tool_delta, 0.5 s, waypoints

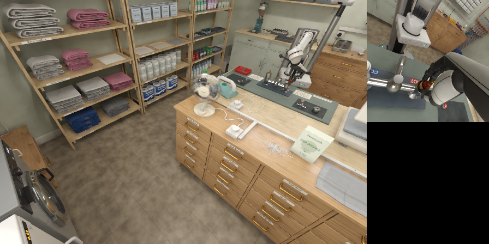R 938 678 1324, 0 100 0, 89 0 45, 24, tips 22 43 176, 34 89 178, 9 88 177, -15 61 80, -31 60 72. Base. Camera 1662, 2 66 75, 100 -2 0

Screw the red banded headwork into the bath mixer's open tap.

R502501500500500490504t500497500i500503500m500503500r500500500l501499501 B500500500
